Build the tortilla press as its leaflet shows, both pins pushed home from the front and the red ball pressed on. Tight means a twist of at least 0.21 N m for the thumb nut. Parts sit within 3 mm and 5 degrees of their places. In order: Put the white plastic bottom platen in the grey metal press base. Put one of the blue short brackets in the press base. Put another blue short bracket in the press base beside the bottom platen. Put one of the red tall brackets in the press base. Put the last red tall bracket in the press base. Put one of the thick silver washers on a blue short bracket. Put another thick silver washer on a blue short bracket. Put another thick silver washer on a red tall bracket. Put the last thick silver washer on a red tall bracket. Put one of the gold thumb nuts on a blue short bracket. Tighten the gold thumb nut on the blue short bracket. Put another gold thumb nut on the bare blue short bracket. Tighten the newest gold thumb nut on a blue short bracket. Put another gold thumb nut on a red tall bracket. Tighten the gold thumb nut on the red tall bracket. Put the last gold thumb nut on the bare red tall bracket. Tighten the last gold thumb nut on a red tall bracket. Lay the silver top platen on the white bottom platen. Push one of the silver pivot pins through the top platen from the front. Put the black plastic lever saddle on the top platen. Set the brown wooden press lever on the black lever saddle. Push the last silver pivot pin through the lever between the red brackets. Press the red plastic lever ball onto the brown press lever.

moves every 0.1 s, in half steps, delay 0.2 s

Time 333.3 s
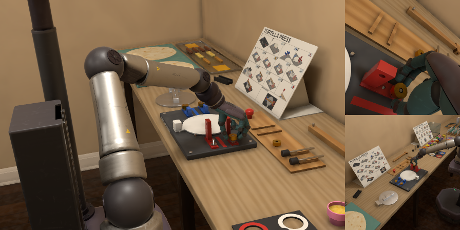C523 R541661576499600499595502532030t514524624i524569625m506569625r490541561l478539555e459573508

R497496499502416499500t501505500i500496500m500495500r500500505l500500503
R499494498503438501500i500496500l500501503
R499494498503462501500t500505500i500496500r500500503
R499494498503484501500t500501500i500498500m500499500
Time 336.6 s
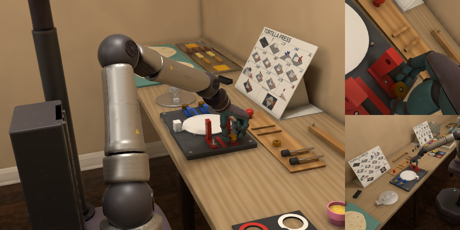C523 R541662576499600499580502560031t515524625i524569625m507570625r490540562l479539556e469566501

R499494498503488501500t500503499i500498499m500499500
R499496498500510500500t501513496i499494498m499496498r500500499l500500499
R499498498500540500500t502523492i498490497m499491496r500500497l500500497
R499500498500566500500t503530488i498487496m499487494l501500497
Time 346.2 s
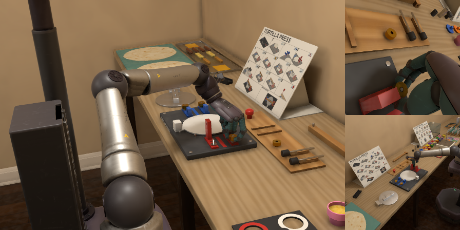C523 R541662576500600500584500446019t514530624i523564625m506563624r490542557l478542552e453596527

R501496497500480500500t500497500i500502500m500502500
R501496497500436500500t500496500i500504500m500504500
R499496498500398500500
R498498497500380500500i500501500m500502500
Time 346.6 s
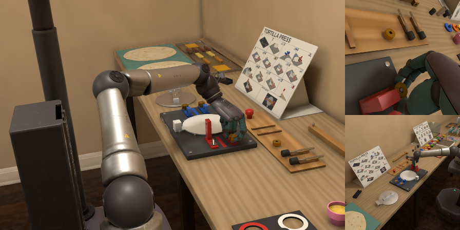C523 R541661576500600500584500446023t514527624i524565625m506565624r491542557l478541552e454596527

R496500498500376500500t500499500r500499500l501500501
R496502498503374501500i499500500r499499502
R498500497502382499500i500501500l500500502
R499498498502394499500t501499500m500501500r499500503l500499502
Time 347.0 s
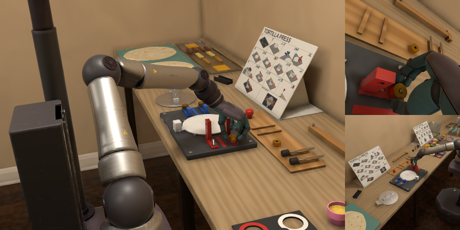C523 R541661576499600499600501507028t514525624i524568625m506568624r491542558l478541552e452581515

R497496499502408499500t501503500i500498500m501498501r500499507l500498507
R497496499504428500500t501504500i500496500m501497501
R497494499504450500500
Rt500499500i500496500m500496500
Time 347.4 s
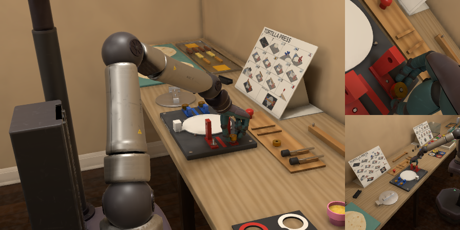C523 R541662576499600498575502566028t515525624i524568625m506568625r490540562l478539555e471565499

R497496499500496500500t500507499i500498500m500497499l501500500
R499500498500526500500t502522493i499492497m499491496r500501498l501501498
R498500497500554500500t504536485i498485494m499485492r500500497
R499500498500574500500t504535484i498485494m499485492r500500497l501500497
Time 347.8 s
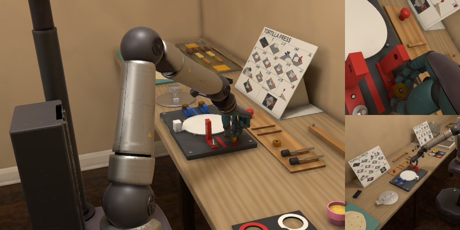C523 R541661576500600500560500580023t515526624i524564625m506564625r490540566l479539560e481562493

R499498498500594500500t505534485i497484494m499484493r500500497l501500497e365568591
R500496500499608498500t505532487m499485494r500500497
R500496500499620498500t505530488i497485495m500486494r500500497l500500498
R500496500499626498500t504527490i499487496m501488496r500500497l500500498
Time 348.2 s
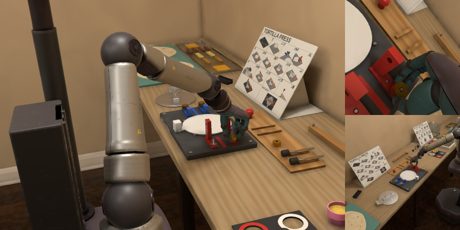C523 R541662576498600500589502546018t514530623i523563624m505562624r490540562l479539556e459572508

R499496498499626498500t503524491i499488496m501490496l500500498
R500496500499624498500t503520494i499491498m500492497r500500498
R500498500499596498500t501508498i499496499m499496498r500501500
R499498498499558498500t501499500i499501500m499500500r500500501l500500501
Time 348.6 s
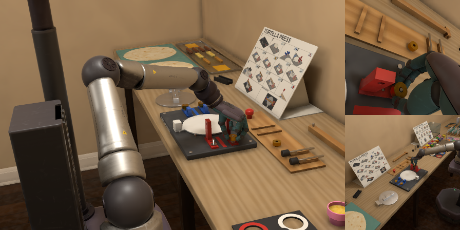C523 R541661576499600500599501484019t514529624i524563625m507563625r490540559l479540554e450586520

R499498498500494500500t501498500i499503500m500502500
R501498497500436500500t502496500i499505500m500503500
R498498497500396500500i500504500m500503499
R498498497500380500500i500501500
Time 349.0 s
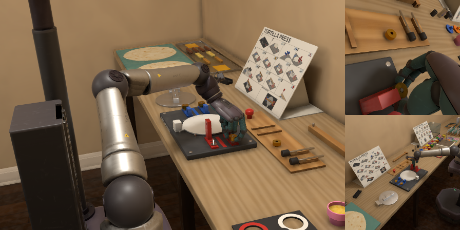C523 R541661576500600500585500447023t513527624i523565625m506565625r491540560l479540554e453596527

R498498497500376500500t500498500m500502500r500500502l500500502
R500500496502376499500t500499500i501501500
R500500496502386499500m500502500
R498498497502398499500m500501500r500500502l500500502
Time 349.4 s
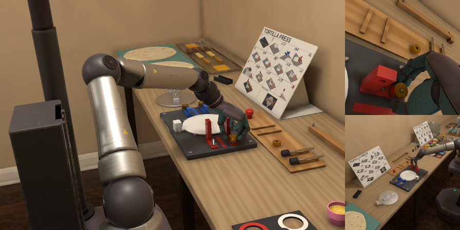C523 R541662576499600499600501509029t515524624i523568625m506568625r491540560l479539555e453580515

R497496499502410499500t500504500i500497500m500496500r499500504l500500504
R498494501503430498500
R500492500504452500500t500504500i500496500
R499494498503478501500t500503500i500496500m500496500
